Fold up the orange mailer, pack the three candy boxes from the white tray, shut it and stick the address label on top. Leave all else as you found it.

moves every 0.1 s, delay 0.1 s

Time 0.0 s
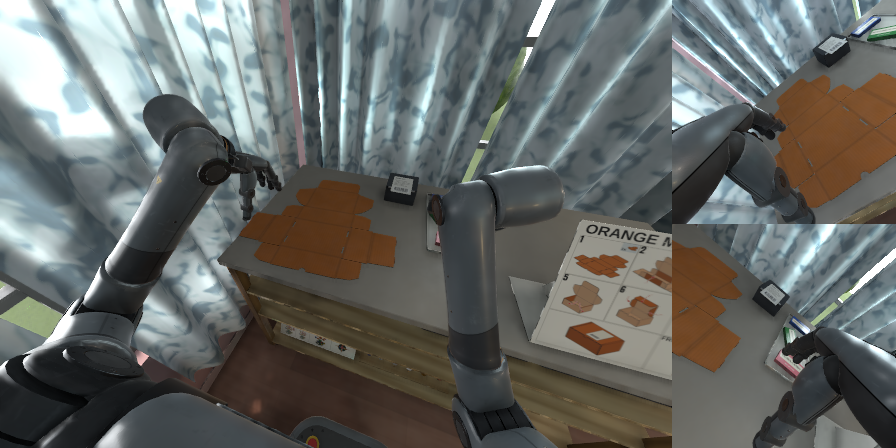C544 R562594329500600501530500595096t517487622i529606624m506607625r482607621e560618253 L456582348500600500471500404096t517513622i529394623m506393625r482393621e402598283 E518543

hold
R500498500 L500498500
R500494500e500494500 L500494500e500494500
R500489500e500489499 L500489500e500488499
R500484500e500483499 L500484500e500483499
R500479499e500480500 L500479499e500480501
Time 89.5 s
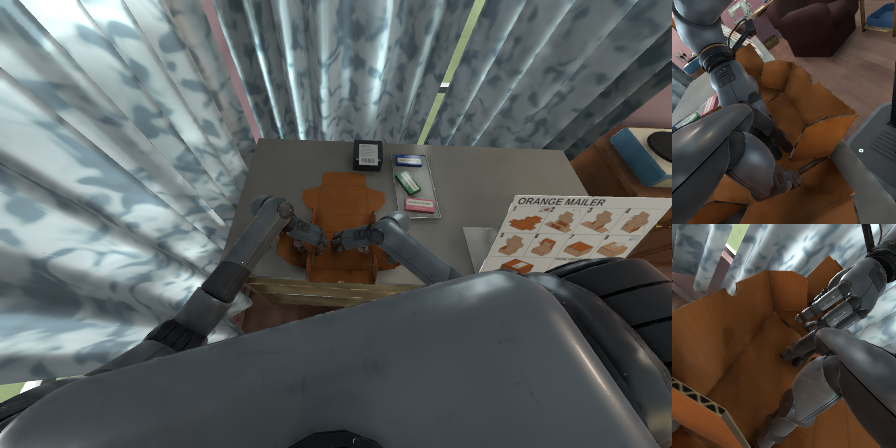C562 R513684315496600508400496503094t516488622i528599626m506600624r483601621e587614244 L479676311500599488400500503028t517476624i526431625m506431625r486432621e428617239 E486562

hold
hold
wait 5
L500501506501500500500
L499500513503499500500
L499499521506499500500
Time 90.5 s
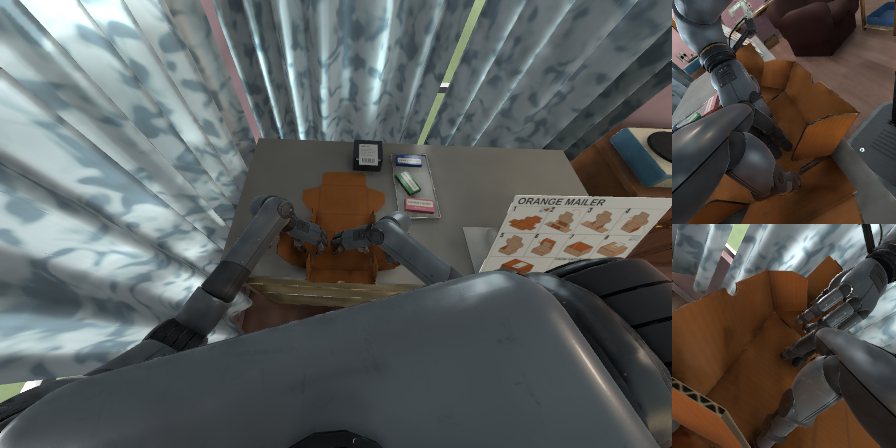C562 R513684315496600508400496503094t516488622i528599626m506600624r483601621e588614244 L479676313500600490400500502029t517476624i526430625m506430625r485430621e428616240 E486562

L499497528508500500500
L499498531507500500500
L500500532
L501503531501500500500e504489528
L502505532e499483533
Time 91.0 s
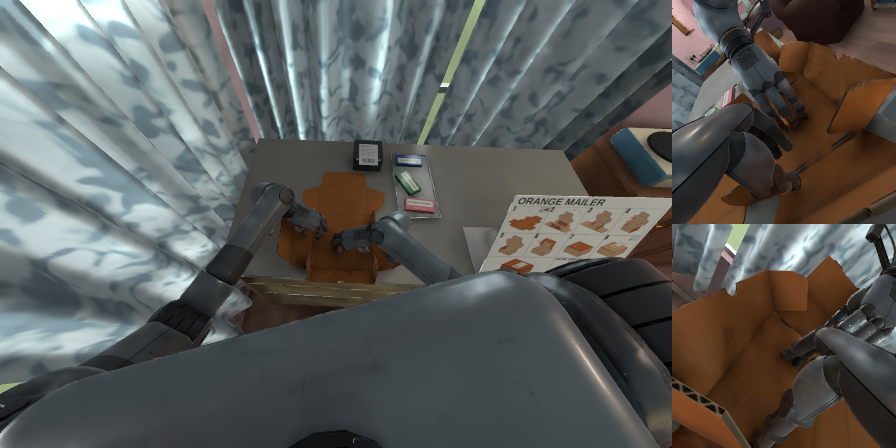C562 R513684315496600508400496503094t516488622i528599626m506600624r483601621e588614244 L479675329500600500400500502029t517476624i526430625m506430625r485430621e430613251 E486562

L501506533e497479536
L499506533e505480534
L500505528
L501504522
L501503514
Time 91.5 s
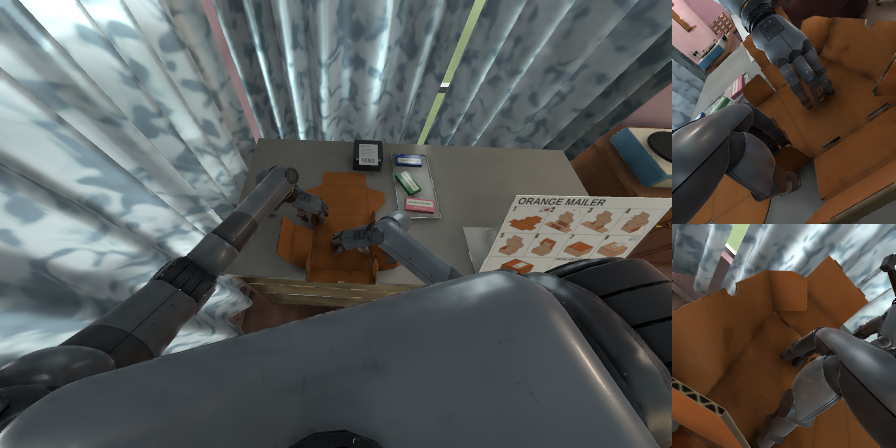C562 R513684315496600508400496503094t516488622i528599626m506600624r483601621e587614244 L479677343500600499400500502029t517476624i526430625m506430625r485430621e433603267 E486562

L500502507
hold
hold
Lt500497500i500502500m500501500
Lt500493500i499507500m500506500r500504500
hold
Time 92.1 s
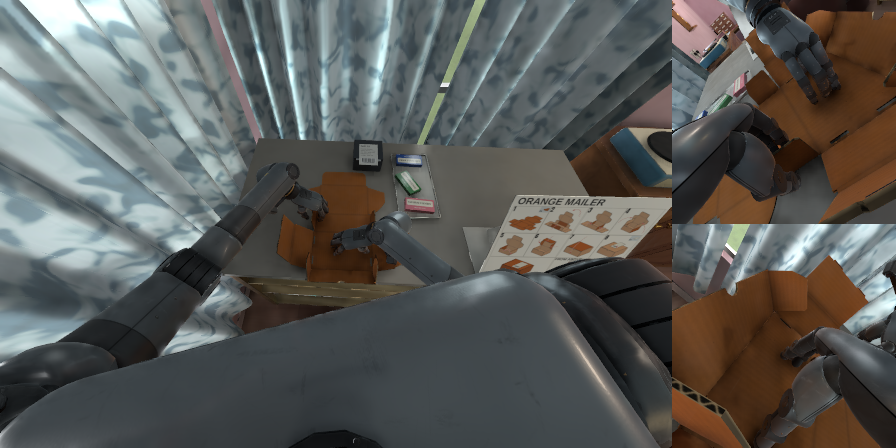C562 R513684315496600508400496503094t516488622i528599626m506600624r483601621e587614244 L479677344500600500400500502027t517475624i525431625m506431625r485430621e434602269 E486562

Lt500494500i499507500m500506500r500504500
Lt500494499i499507499m500506499r500504500
Lt500494499i499507499m500506499r500504500
Lt500495500i499507500m500505500r500504500
Lt500496500m500504500r500504500
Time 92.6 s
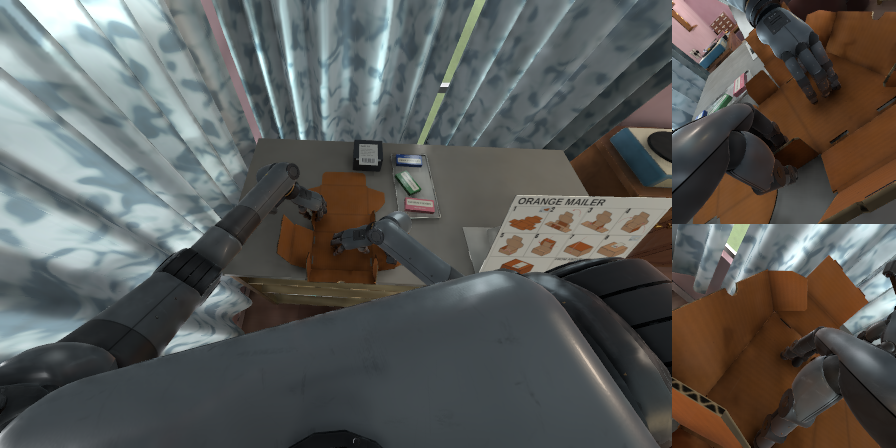C562 R513684315496600508400496503094t516488622i528599626m506600624r483601621e588614244 L479677344500600500400500502007t517465623i524443625m506441624r486437621e434602268 E486562

Lt500497500i500505500m500504500r500504500
Lt500495500i500504499m500505500r500504500
Lt499500500i500502499m500505500r500504500
L500501502t500498499i500503499m500499500r501506500
Lt501493497i500506498m500500499r501510500
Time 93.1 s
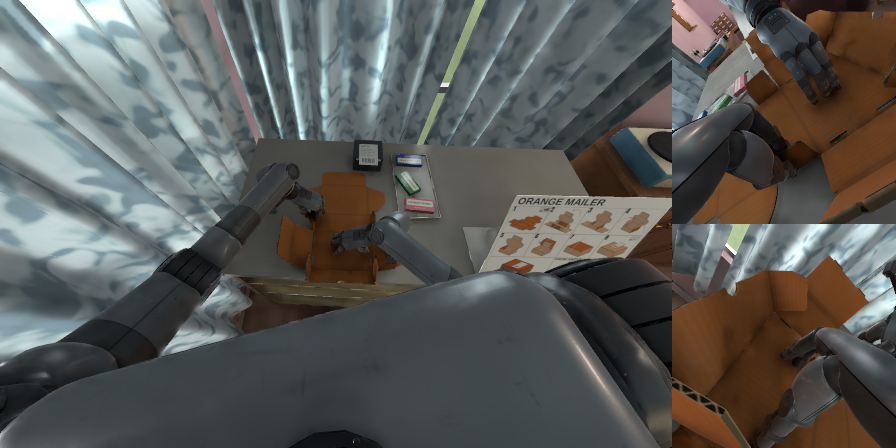C562 R513684315496600508400496503094t516488622i528599626m506600624r483601621e587614244 L479677344500600500400500502001t517464624i524446625m506446625r486442621e434602269 E486562

Lt501487495i499508497m500501498
Lt501486495i499509497m500503498
Lr500503499
Lr500504498
Lm500501500
Lt502486495
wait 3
L502500501501500500500
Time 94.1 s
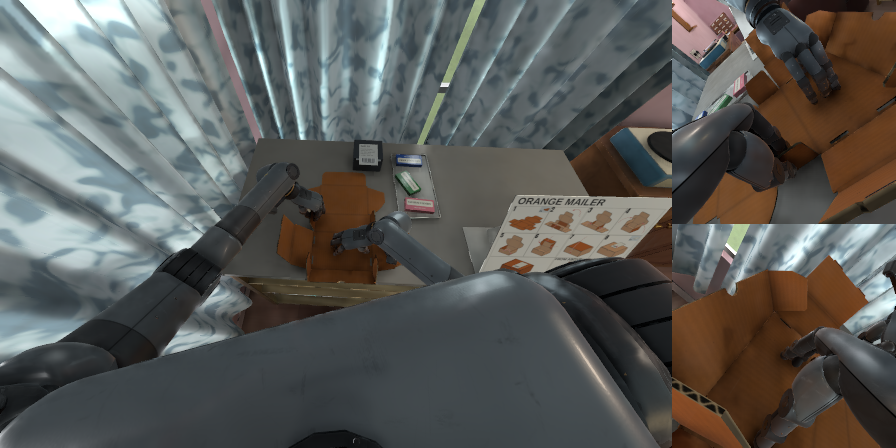C562 R513684315496600508400496503094t516488622i528599626m506600624r483601621e587614244 L479677344500600500400500502000t517463623i524448625m506446624r487448622e434602268 E486562

L503498499503500500500
L502497496506500500500
L500495494508500500500
L500494491509500499500
L500494488510499499500
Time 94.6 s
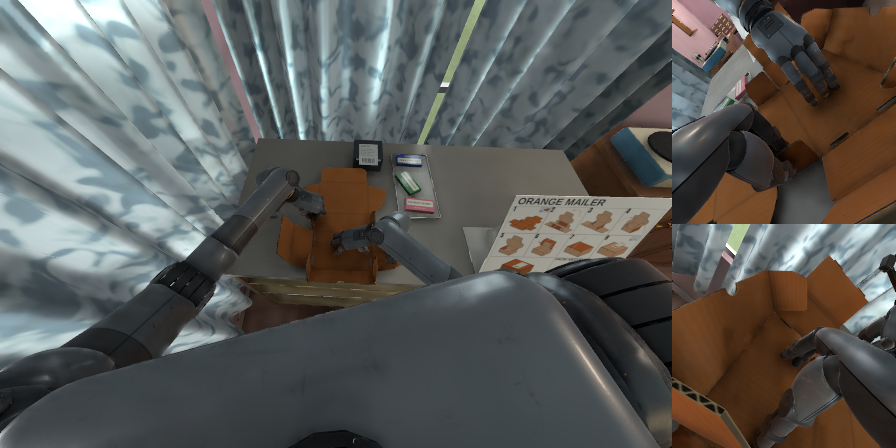C562 R513684315496600508400496503094t516488622i528599626m506600624r483601621e588614244 L480676343500600508400500503000t517463623i524448625m506446624r487448622e430606262 E486562

L500494486511499499500
L500495484512500499500
L500497483512500500500
L500499482512500500500
L500501482512500499500
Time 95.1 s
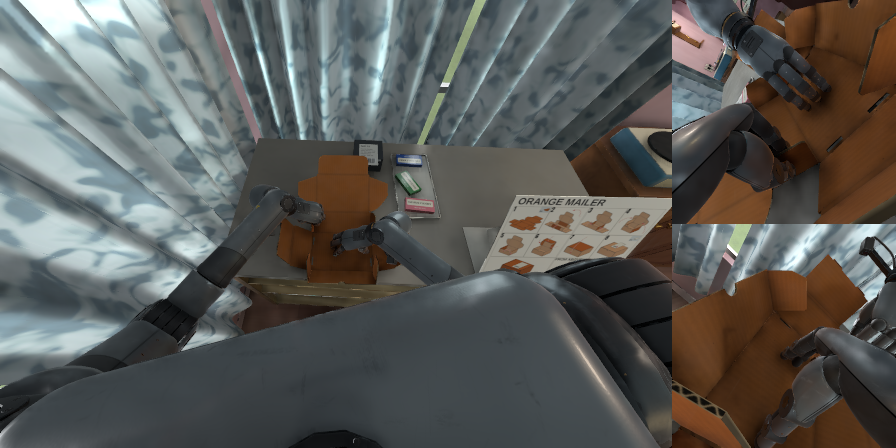C562 R513684315496600508400496502094t516488622i528599626m506600624r483601621e588614244 L480673335501595533400500502000t516463623i524448625m506447624r487448621e422614242 E486562

L500504482512500499500
L500507482512500499500t505486495i499507497
L500509482511500500500
L499510484509500500500
L499511487508500500500
